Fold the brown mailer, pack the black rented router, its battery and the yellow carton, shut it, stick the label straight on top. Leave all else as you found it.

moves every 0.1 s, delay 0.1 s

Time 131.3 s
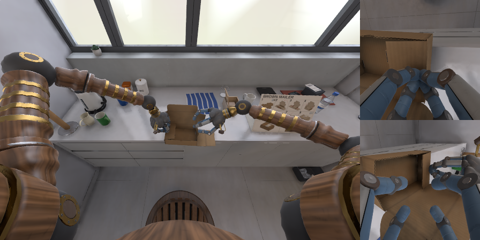C552 R531660362422562504460444573063t500458678i540500678m500540678r460500678e659596288 L477684367526597500429519432000t500508679i510499679m501490679r491499679e385551333 E500552

R489501501t500503499i495500499m500495499r505500499e495493513
R489501501500501498500t500509497i487500495m500487495r513500495e495491514
R489501501t500501502i500500502m500499502r501500502e494495513
R488502501500500499500t500500502i501500502m500501502r499500502
R488502501t500498503i504500504m500504504r496500504
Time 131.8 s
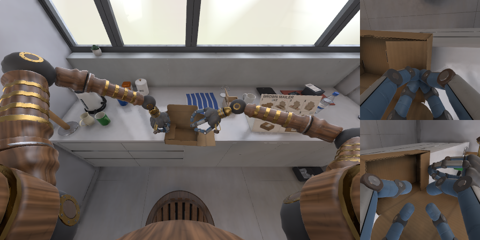C552 R524661363423564504459446573047t500464678i532500677m500531677r469500677e656593294 L477684367526597500429519432000t500508679i510499679m501490679r491499679e385551333 E500552

R489503501t500504501i499500502m500499502
R488503501500500499500i497500501m500496501r504500501
R488503501t500505500i496500500m500496500r504500500
R488504501t500506500i495500500m500494500r505500500
R487505501t500506500i495500500r505500500e492501511
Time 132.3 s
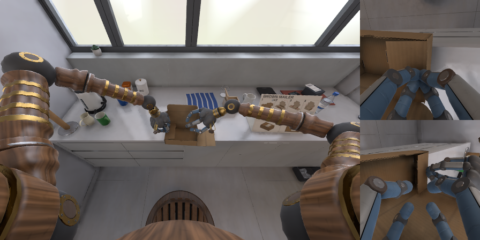C552 R519663363424565504458446573041t500469679i530500679m500529679r471500679e653593299 L477684367526597500429519432000t500508679i510499679m501490679r491499679e385551333 E500552

R488505501t500505500i495500500m500494500r505500500
R488505501t500505500i495500500r505500500
R488505501t500506497i492500496m500491496r508500496
R488504501t500514493i481500490m500481489r519500490
R488504501t500504500i496500500m500495500r504500500
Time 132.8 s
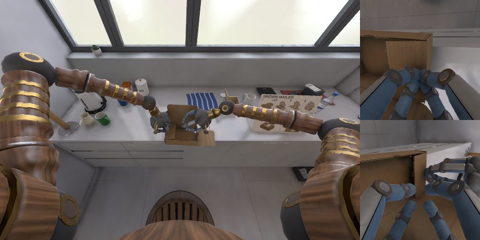C552 R511666364424564504458446573017t500481676i519500675m500517676r482500676e648594304 L477684367526597500429519432000t500508679i510499679m501490679r491499679e385551333 E500552

R488505501i502500503m500501503
R488505501t500497504i505500505r495500505e491501511
R487505501t500502501i500500502m500499502r501500502e491500511
R488505501t500504500i497500501m500496501r503500501e491501510
R487505501t500505500i496500500r504500500
